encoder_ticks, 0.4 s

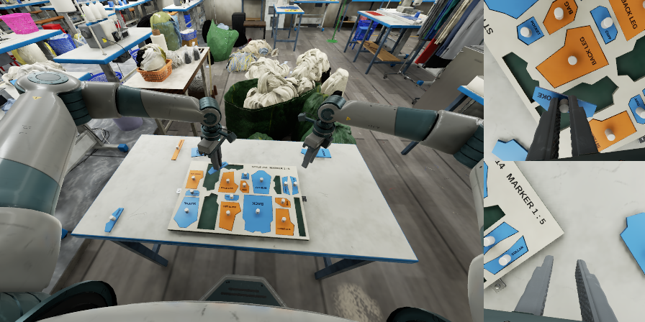R joints 86 42 -97 97 -94 81 9, 628 -249 71, -1 0 -100, 72 -69 -1, 32. L joints 94 31 -108 105 89 -74 -38, 581 138 76, 0 0 -100, -93 36 0, 13. Torso joints 704. Base. Head 4 49. Camera 134 4 626, 66 4 -75, 7 -100 0
3022,2528,947,3149,976,2965,2149,32,3114,2406,818,3242,3058,1210,1618,13,704,0,0,2048,2091,2602

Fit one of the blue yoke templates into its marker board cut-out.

3023,2510,955,3003,994,2963,1925,32,3100,2247,843,3195,3066,1199,1934,0,703,0,0,2048,2090,2602
